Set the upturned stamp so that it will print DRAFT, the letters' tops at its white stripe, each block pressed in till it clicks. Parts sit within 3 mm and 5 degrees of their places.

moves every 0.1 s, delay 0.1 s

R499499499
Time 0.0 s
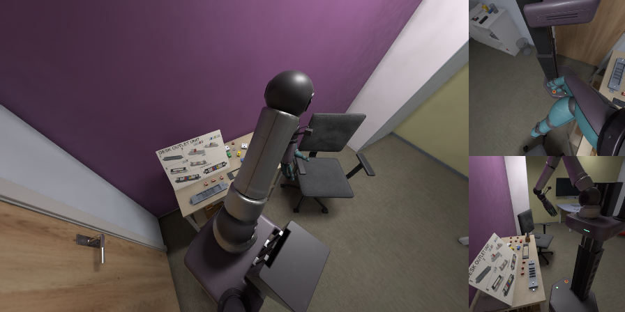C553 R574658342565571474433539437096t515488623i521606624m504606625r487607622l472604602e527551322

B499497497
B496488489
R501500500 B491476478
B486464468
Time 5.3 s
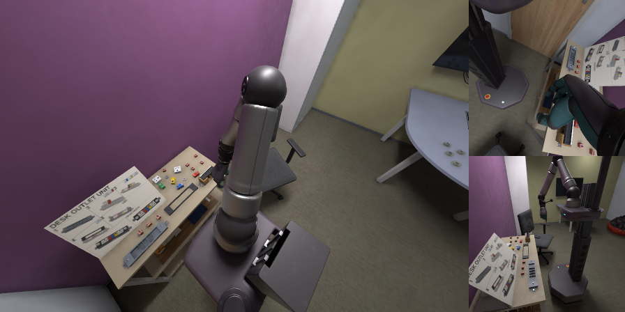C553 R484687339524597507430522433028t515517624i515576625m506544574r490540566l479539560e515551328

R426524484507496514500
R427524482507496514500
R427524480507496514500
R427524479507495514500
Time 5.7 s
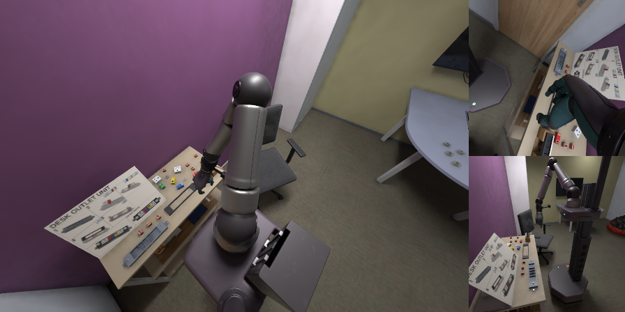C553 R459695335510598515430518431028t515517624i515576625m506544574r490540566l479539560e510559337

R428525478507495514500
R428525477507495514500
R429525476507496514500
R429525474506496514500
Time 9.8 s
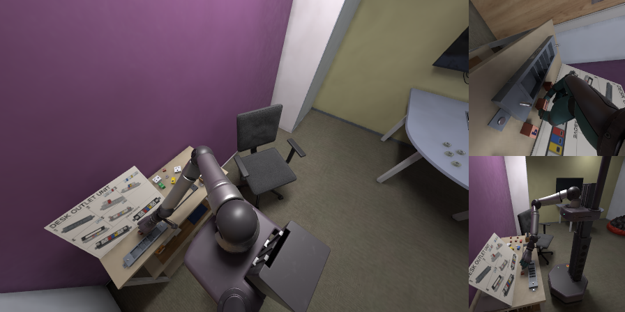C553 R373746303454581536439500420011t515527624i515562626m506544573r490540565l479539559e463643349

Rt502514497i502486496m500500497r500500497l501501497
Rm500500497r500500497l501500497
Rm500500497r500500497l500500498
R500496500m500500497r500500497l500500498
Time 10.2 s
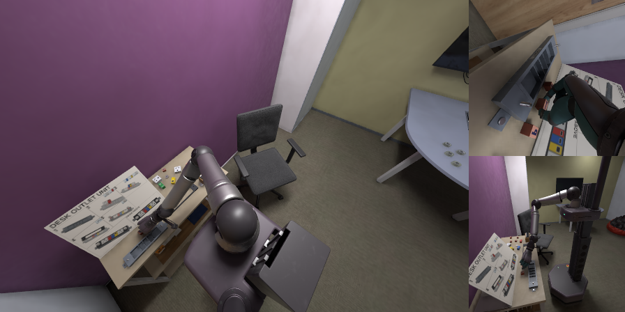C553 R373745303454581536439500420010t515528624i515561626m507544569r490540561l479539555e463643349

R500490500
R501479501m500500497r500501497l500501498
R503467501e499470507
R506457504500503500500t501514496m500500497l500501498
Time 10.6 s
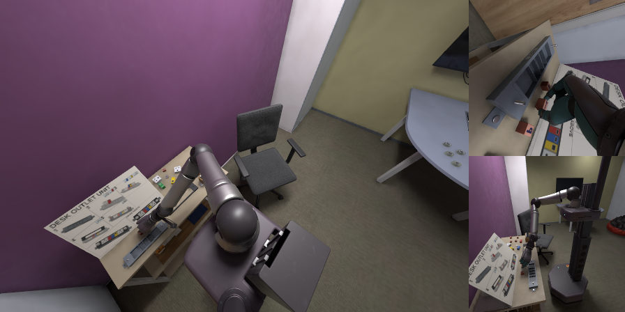C553 R373742303454581536439500420010t515528625i515561626m507544566r490541558l479540553e463640350

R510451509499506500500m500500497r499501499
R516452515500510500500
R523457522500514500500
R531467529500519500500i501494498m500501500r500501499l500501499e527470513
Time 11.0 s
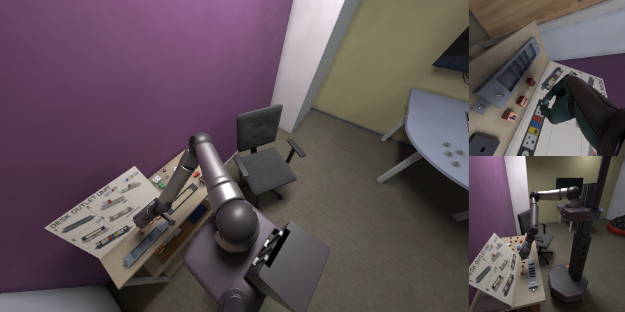C553 R376727307456581539434500425000t516538622i517551623m507544563r490541557l478541551e464626353

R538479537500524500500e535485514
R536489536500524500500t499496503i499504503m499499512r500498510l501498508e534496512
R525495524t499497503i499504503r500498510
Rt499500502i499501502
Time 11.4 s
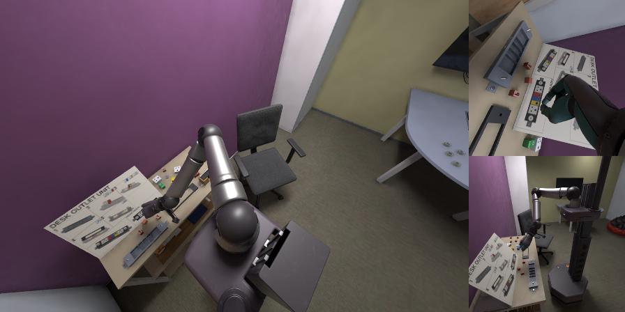C553 R388719318467581548417500444000t515536623i517552625m506543569r490540562l479540555e474618357

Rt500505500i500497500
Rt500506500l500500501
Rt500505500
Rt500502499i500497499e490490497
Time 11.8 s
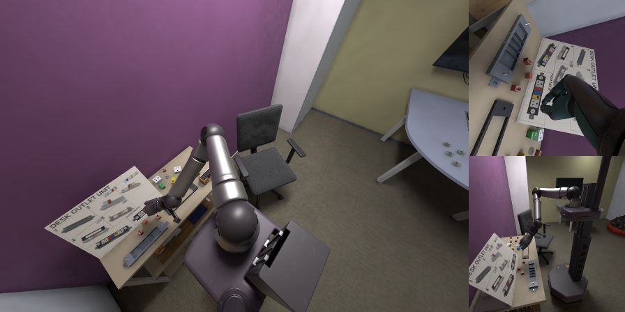C553 R390719320469581549415500447000t515539625i516552626m506544574r490540566l479539559e477619358

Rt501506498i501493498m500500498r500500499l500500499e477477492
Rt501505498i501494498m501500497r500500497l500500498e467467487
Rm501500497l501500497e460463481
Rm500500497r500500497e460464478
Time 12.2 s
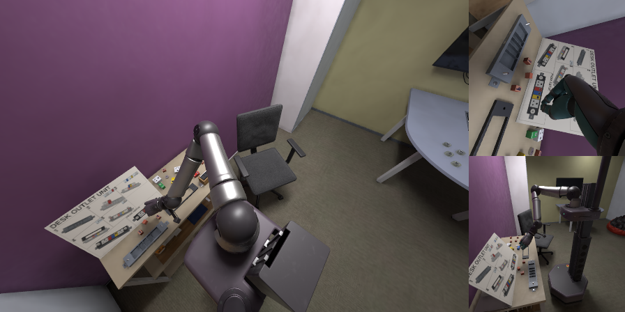C553 R390720320469581549415500447000t515539624i517550625m506544572r490540564l478539558e471613356

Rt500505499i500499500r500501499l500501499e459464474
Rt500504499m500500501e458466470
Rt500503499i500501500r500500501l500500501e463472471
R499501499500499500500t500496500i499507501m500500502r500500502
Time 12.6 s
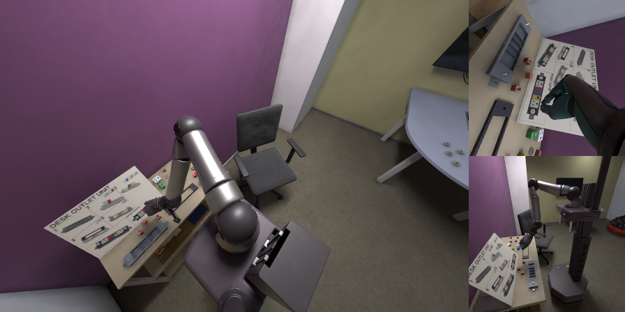C553 R390719320469581549415500447000t515539625i517551625m506544571r490541563l478540557e458601348

R497504497501497501500t500486500i498517501m500500502r500500502l500500502
R493508495502493501500t500483499i498525501m500500503r500500502l500500502
R488513492503489502500t500487500i499516499m500500502
R481520489503484503500
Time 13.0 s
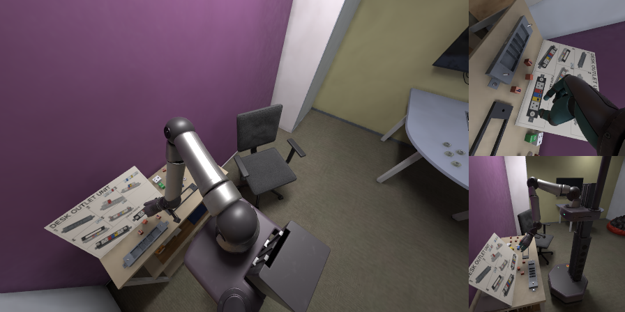C553 R388721319466580549418500443016t515525624i515569627m506544574r490540565l478539559e451598344

R475525486504479504500
R470530484504476505500
R469532483505474505500
R470531483504475506500
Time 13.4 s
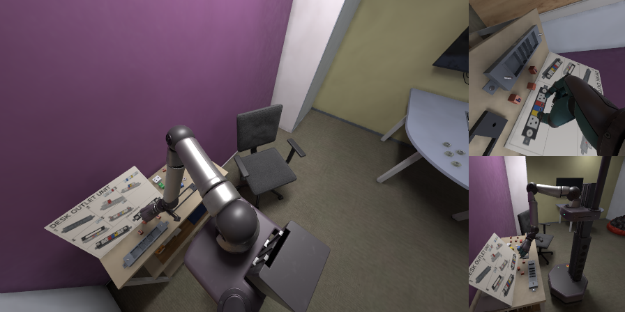C553 R378729314452577543433500425022t515521625i515572626m506544574r490540566l478539559e449608344

R474528486504477505500
R479522489503481505500
R485517492502486503500
R491511495501491502500
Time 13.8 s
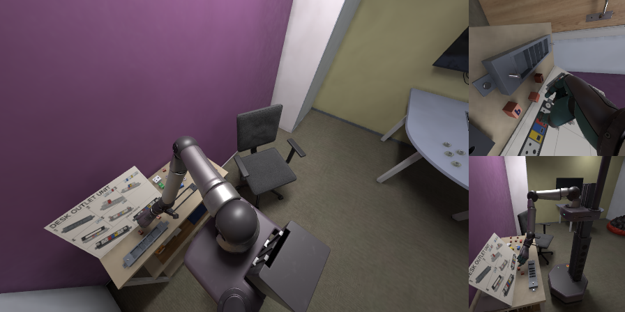C553 R369738309438572532454500411022t515521625i515572626m506544574r490540566l478539559e451623345

R495506497501495501500
hold
R500500498500499501500
hold
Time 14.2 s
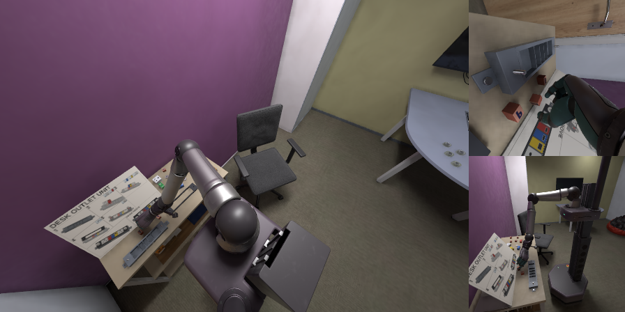C553 R367741308436571529460501408022t515521625i515572626m506544574r490540566l478539559e451628345

hold
R501499500
Rt501505500i500496500
R501504498500499500500t501507500i500494500
R502510496500498500500i500494500
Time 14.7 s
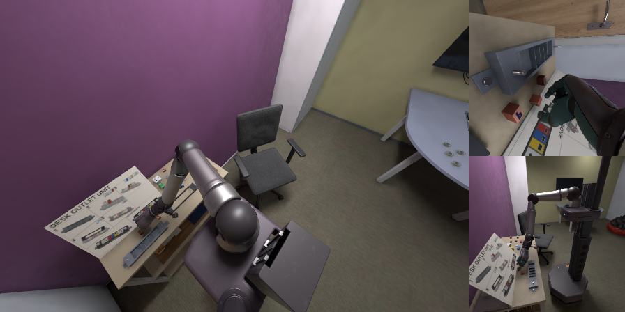C553 R367741308435571528460500408018t515524625i515570626m506543574r490540566l478539559e451629345

R502515495t500506500i500494500
R502515496t499505500i500494500
R502511497500499500500t499505500i500494500
R501507499t500503499i500496499
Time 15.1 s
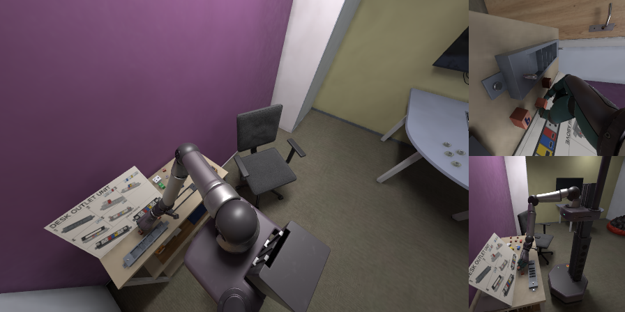C553 R367745306435571527462500408009t514529625i515564626m506543574r490540566l478539559e450632344

Rt502508497i502491497m500500498r500500499l501500499
Rt503513496i502487495m500500497r500500497l501500497
Rt503514496i502487496m500500497
Rm500500497r500500497l501500497
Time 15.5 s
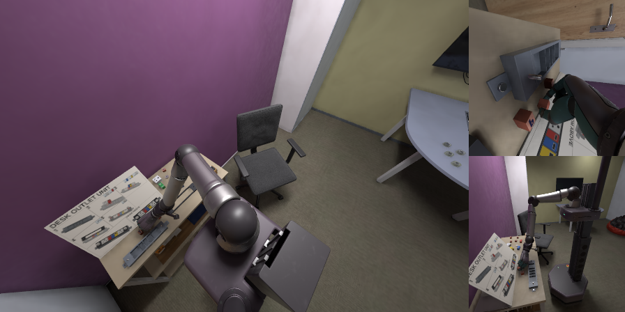C553 R367747306434571527462500407008t514530624i515562625m506544572r490540564l479539557e450634344

Rm500500497r500500497
Rm500500497l500500498
Rm500500497r500500497l500500498
hold
Rm500500497r500501497l500501498e497498498
Re483490489
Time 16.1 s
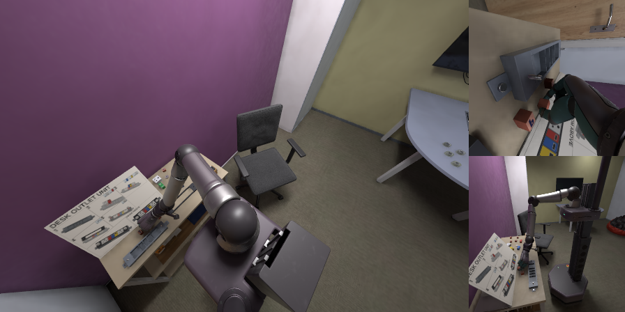C553 R367747306434571527462500407008t515530624i515562626m507544567r490540559l479540553e450634344

Rm500500497l500501498e471481480
Rr500501499l500501499e463477472
R501500500e459478465
Rm500501499r499501499e460480461
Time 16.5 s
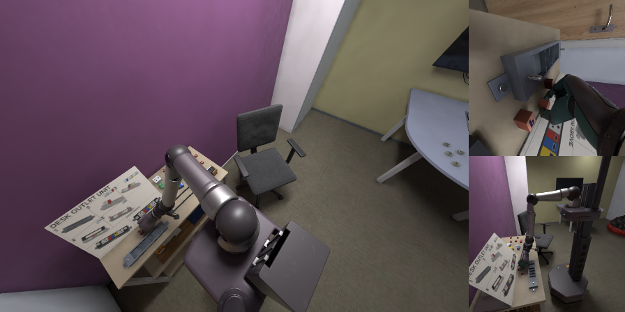C553 R367747306434571527462500407008t514530624i515562626m507544564r490541557l478541551e443629339

Re462483458
Re464488455
R500499501e469491457
R500497501e479493469
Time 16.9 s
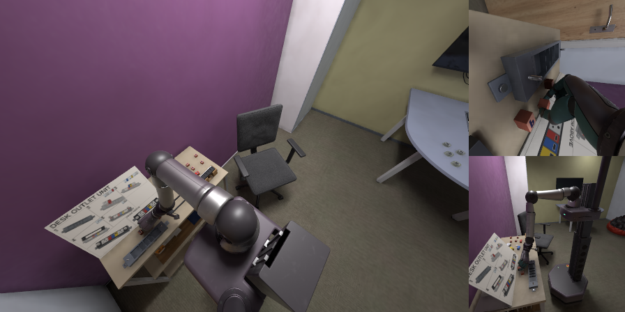C553 R367747306434571526462500407008t514530624i515562626m507545563r490542556l478541551e430623326

R500494501e489493483
R501488501e497490496
R501480500500501500500
R502472500
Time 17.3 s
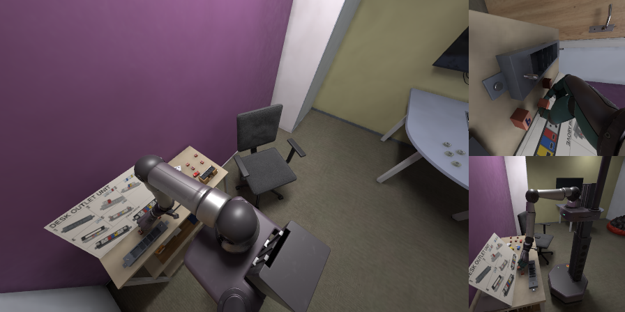C553 R367744306435571527462500407008t515530624i515562626m507545563r490542556l478541551e425619319

R503467500499503499500
R504468501498507497500
R506474501497511495500
R509483502496516492500
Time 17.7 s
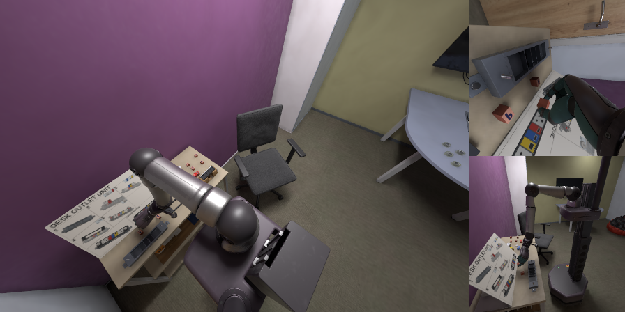C553 R368735306437572529458500409008t516530624i515562626m507545563r490542556l478541551e426610319

R511491502494521490500
R513495503492526488500
R515497504490530488500
R517498505488533488500
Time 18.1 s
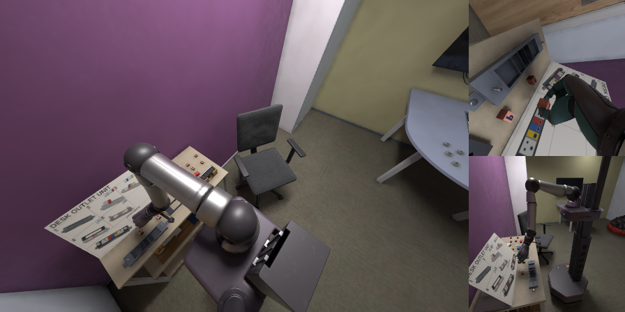C553 R372732308455581537437500422008t516530624i515562626m507545563r490542556l478541551e426602318

R518498506486534488500
R518498507484535489500
R518497507483535491500
R519498507483535493500
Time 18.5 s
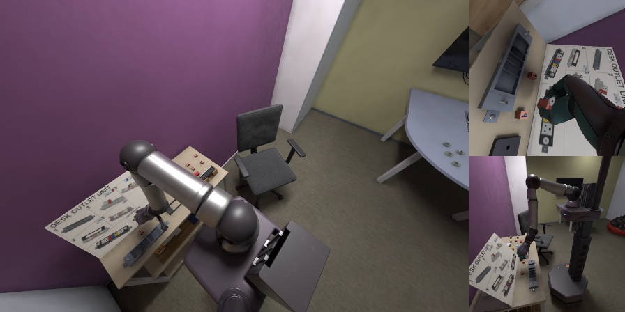C553 R378732310481592535412500453008t516530624i515562626m507545563r490542556l478541551e426598316

R519498508482535494500
R520498509482535496500
R520498510481535498500
R521499509481535500500
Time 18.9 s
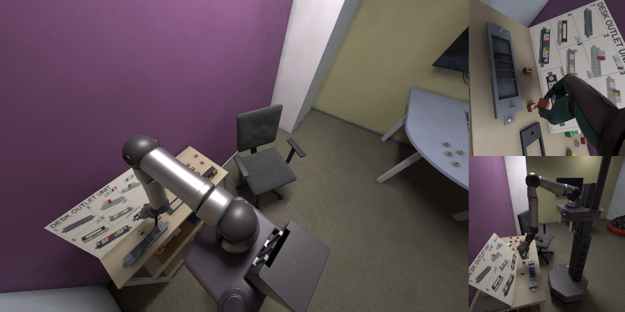C553 R385732312498598519400500492008t516530624i515562626m507545563r490542556l478541551e429595319

R522499509481535502500
R522499509482535504500
R522500509482535506500
R523500509483535508500
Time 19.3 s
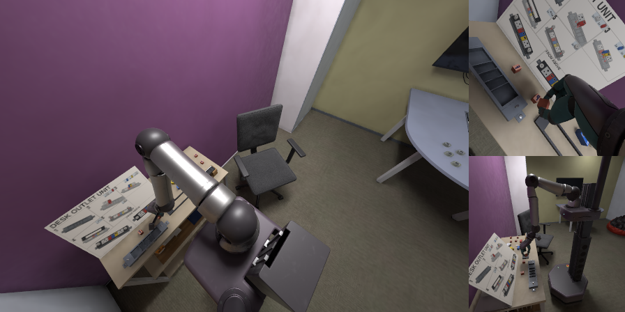C553 R392732314499600498405500532008t516530624i515562626m507545563r490542556l478541551e435596327

R524500508484535510500e533521539
R524500508485535511500
R524500508486535513500
R524500507487535514500
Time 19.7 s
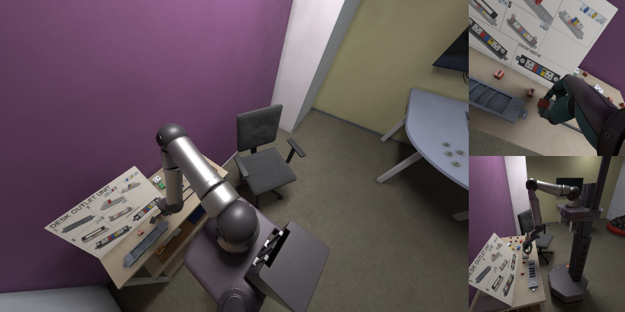C553 R398732316484597482426500567008t516530624i515562626m507545563r490542556l478541551e445602339

R525501506488535516500
R525501505490535517500
R525501504492535517500
R524501504494535518500
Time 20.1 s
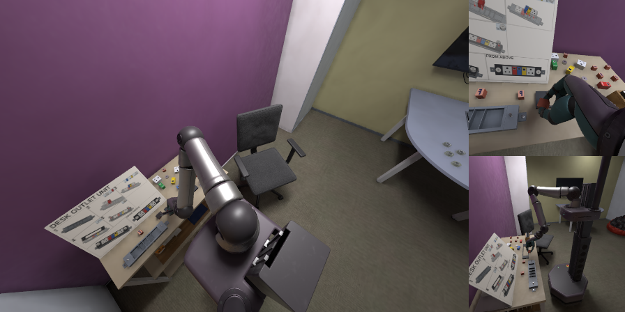C553 R405732318459589482459500591008t516530624i515562626m507545563r490542556l478541551e456614349

R523502503496533517500
R521504502498530516500
R518509501499527515500
R514517501500522512500
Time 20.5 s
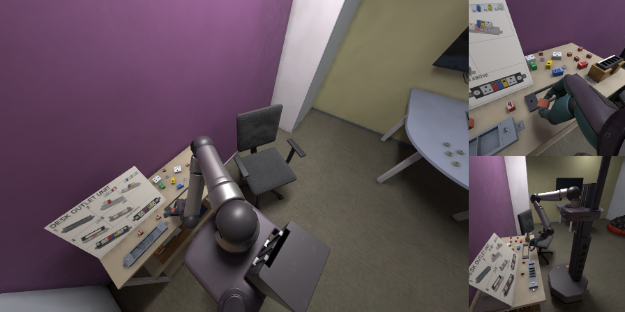C553 R411732319438579497495500600008t516530624i515562626m507545563r490542556l478541551e465631353

R511525501500517510500e512549490
R508530500501512507500
R506530500
R504525499501504502500e495521489
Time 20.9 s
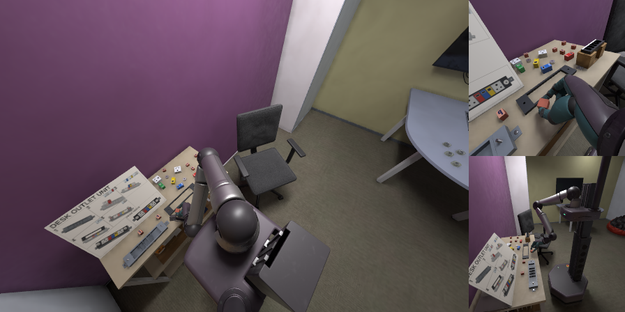C553 R415741320431571510515500599008t516530624i515562626m507545563r490542556l478541551e469647350

R502519499e490510491
R501513499e486503493
R501508500e488499495
hold
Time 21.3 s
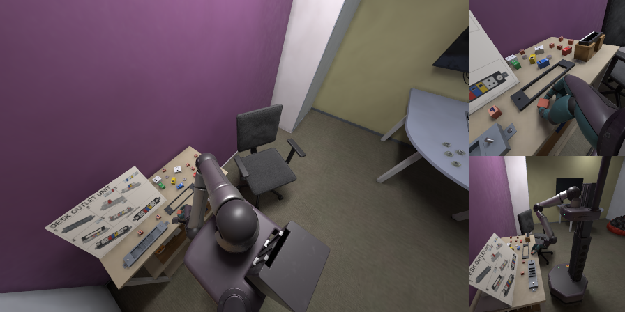C553 R415747320430570512517500599008t516530624i515562626m507545563r490542556l478541551e467653347

hold
hold
Rt501511497i502489496r500501499
Rt500505499i501495499
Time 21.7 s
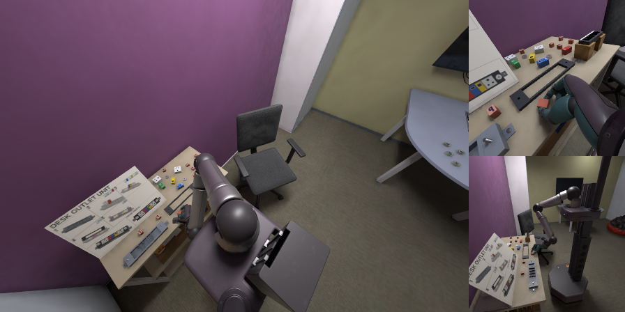C553 R415748321430570512517500599008t516530624i515562626m507545563r490542556l478541551e465652346

R500498500t500499500i500501500r500499500
R500497500t500497500i499503500r500499500
R500493500t500496500i499505500
R501490500t500489500i500512500m500498503r500499502l500499501
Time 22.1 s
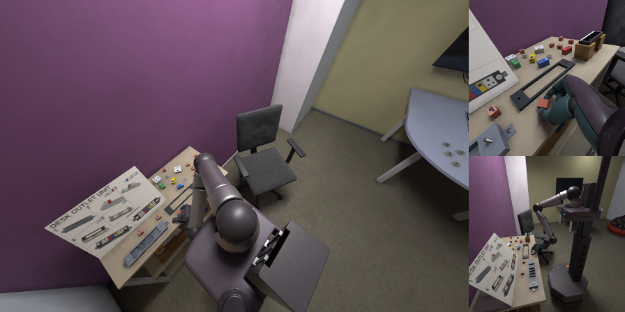C553 R415747321430571512517500599012t516528624i515565626m507545563r490542556l478541551e465652346

R501487500t499492500i500510500m500498505r500499506l501498505
R501485500i500505500m500498507r500500505
R501485499m500500506r500500503l500499503
R501485500500500500500m499501505r500500502l500500502
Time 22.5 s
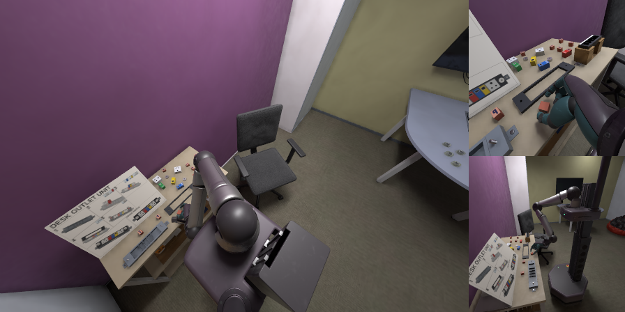C553 R415743321430571512517500599024t515519624i515575626m507542569r490541561l479539556e465650347

R501484499500499499500m499501504r500500502
R500483500500498498500r500500502l501500502
R500486500499496496500r500500502
R500490500499494494500r500500502l500500502
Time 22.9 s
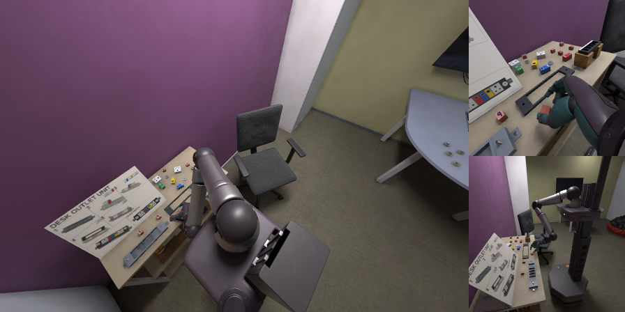C553 R415738320431572511515500599025t515519624i515574626m506543574r490541564l479539558e465646349

R499493501499490490500
R499496501499486486500r500500501l500500501
R498497501500482481500
R497497500501479477500
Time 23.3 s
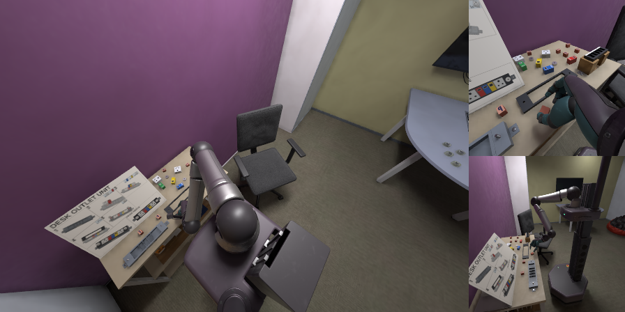C553 R415736320440580502503500600025t515519624i515574626m506543574r490541566l478539559e463637351

R496497499503476475500
R496497499504475473500
R496498499506474473500
R495497498509474473500
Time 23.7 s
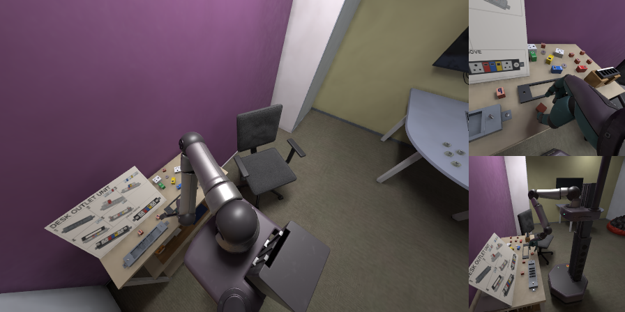C553 R414736320466594492476499597025t515519624i515574626m506543574r490541566l478539559e456622349

R495498497511473474500
R495498497513473474500e462472465
R496499496515473475500
R496499496517474477500
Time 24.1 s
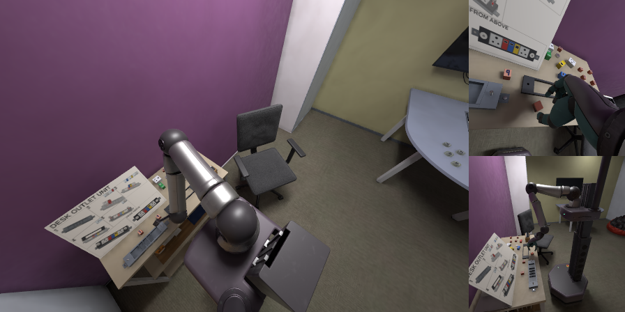C553 R414736320497600499448500585025t515519624i515574626m506543574r490541566l478539559e444609340

R497499495518474479500
R498500494520474480500
R498500494522473481500
R498501494523473483500
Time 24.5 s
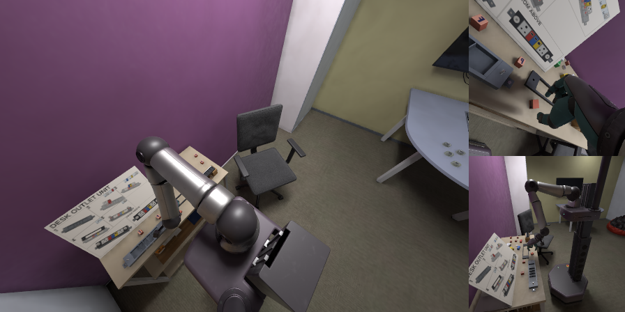C553 R414736319519596523424500565025t515519624i515574626m506543574r490541566l478539559e431604326

R500501495524474485500
R501502495524475488500e475518455
R501502495523477490500e480523460
R501502496521479492500e484523464
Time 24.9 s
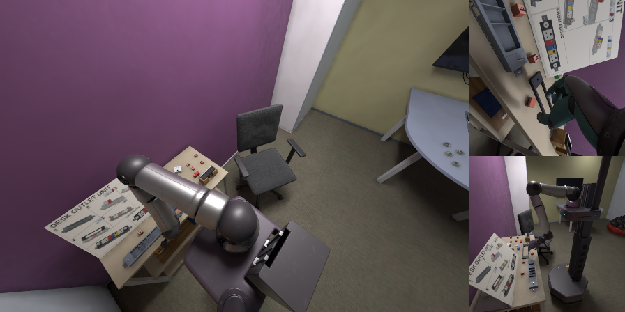C553 R413736319523581553408500540025t515519624i515574626m506543574r490541566l478539559e421608310

R502505497517483495500e487523467
R502508497514486497500e490524473
R502512498510490498500
R502515499507494499500
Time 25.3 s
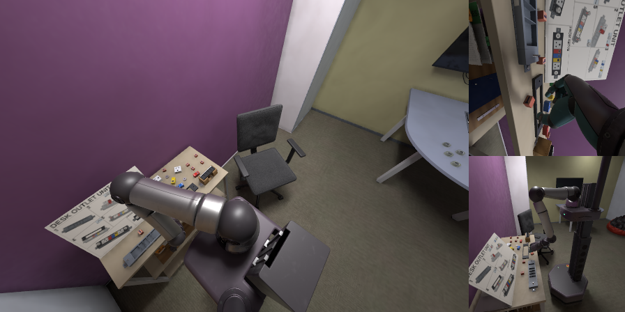C553 R413738318515568572402500521025t515519624i515574626m506543574r490541566l478539559e416616299

R501516500
R501513500
R501508500500499500500
hold
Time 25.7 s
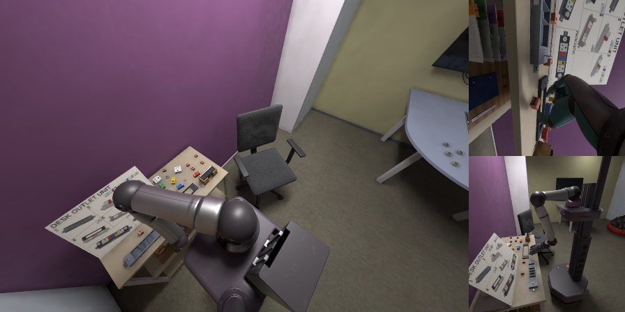C553 R413743318513564575401500517025t515519624i515574626m506543574r490541566l478539559e416623296

hold
hold
R501504500t500505500i500494500
R501509500500499500500
R501513500t500505500i500493500
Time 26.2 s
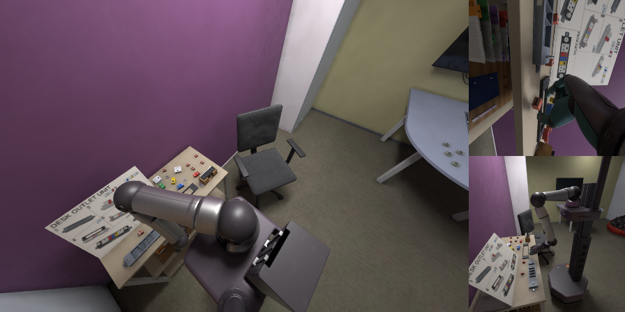C553 R413744318513564575401500516023t515520624i515573626m506543574r490541566l478539559e416624295

R502512500t500505500i500493500
R502509500t500504500i500493500
R501505500t500504500i500493500
Rt500505500i501492500
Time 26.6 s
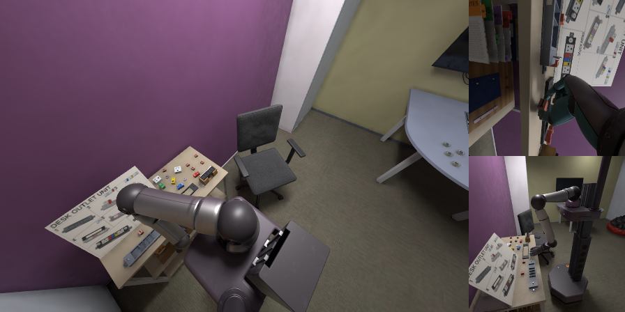C553 R413748318512564576401500516013t515526625i515565626m506543574r490541566l478539559e416628295

Rt501503499i501495498
Rt501509498i501491497m500500498r500500498l501500498
Rt502514496i502487495m500500497r500500497
Rl501500497
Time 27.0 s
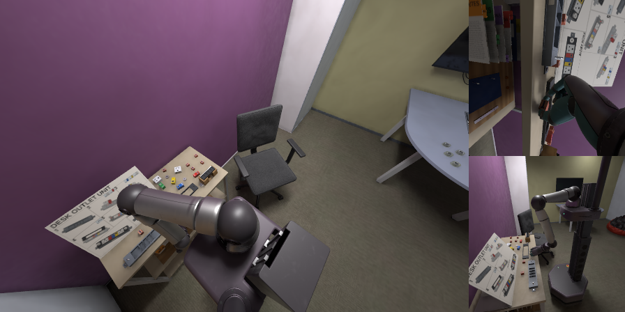C553 R413748318512564576401500516011t514527625i515562626m506544574r490541565l479539559e416628295

Rt502515496i502486495m500500497r500500497
Rm500500497r500500497l501500497
Ri502486496m500500497
R501496500m500500497r500500497l500500498
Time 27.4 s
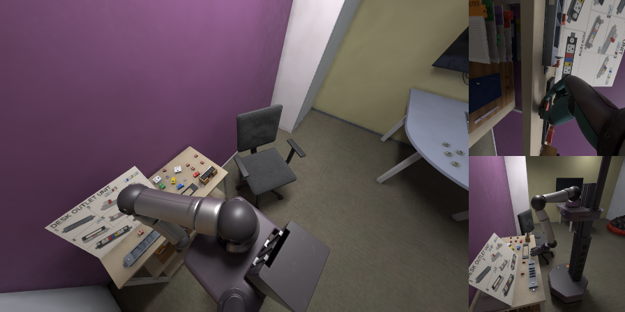C553 R413748318512564576401500516010t514528624i515561626m506544570r490541561l479539556e416629295

R501489500m500500497l500500498
R501477501
R502463501500502500500m500500497r500501498l500501498
R502452503499504501500
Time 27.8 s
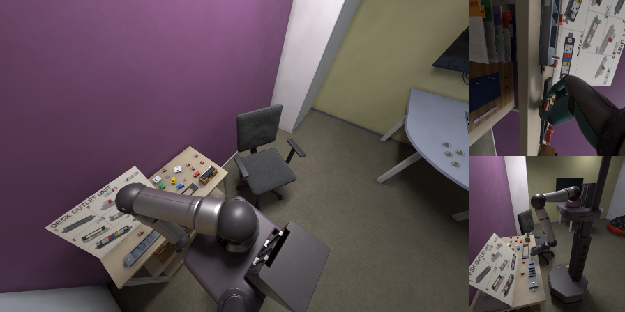C553 R413745318512565575401500516010t515528624i515561626m506544567r490540559l479539553e416626295

R503445505497508501500m500500497r500501498
R504446508495513502500e511440520
R505451511493518502500m500501498r499501499l500501499
R506462515491523503500
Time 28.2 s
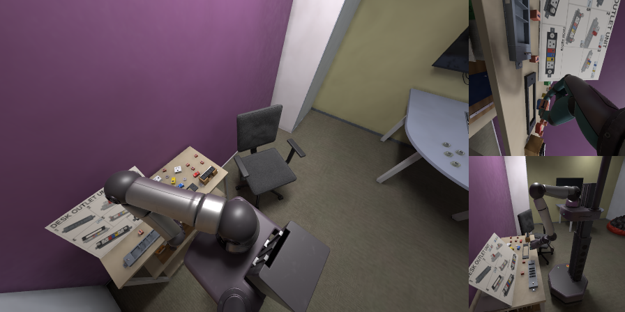C553 R414729319517567572403500523010t515528624i515561626m506544564r490541557l479540552e417608298

R507475518489527504500
R509487520488531506500
R510494522488534508500
R511497523488536510500
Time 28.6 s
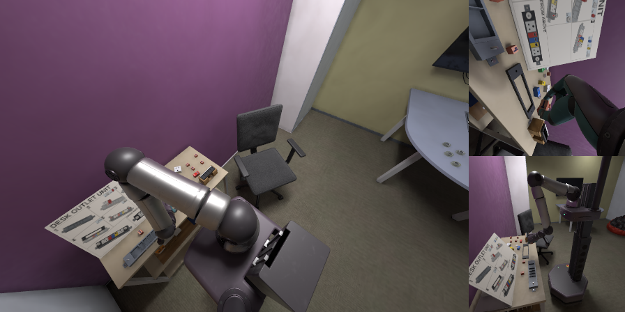C553 R416719324533576557413500550011t515528624i515561626m506545562r490542556l478541551e423594308

R511498523489537511500
R512498523490537513500e526492537
R512498523491537514500
R513498524493537514500
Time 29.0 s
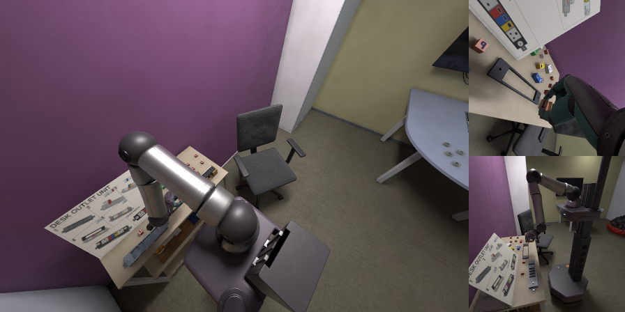C553 R420719330541586530441500581011t515528624i515561626m506545562r490542556l478541551e431590319

R513498523494536514500
R514498522496536515500
R514498522498536516500
R515498522499536516500
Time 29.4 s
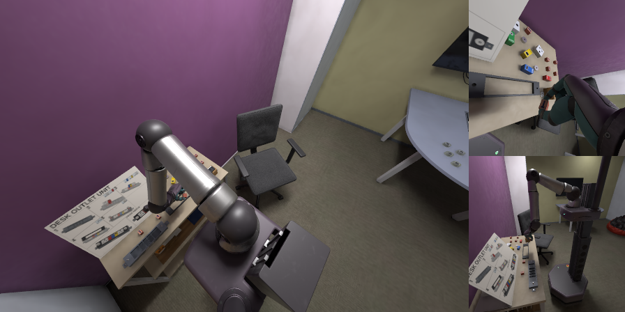C553 R424719337534594507480500598011t515528624i515561626m506545562r490542556l478541551e440588329

R515499521501536516500
R515499520502536515500
R515499520504537515500
R515499520506537515500t503514496r500501499l500501500
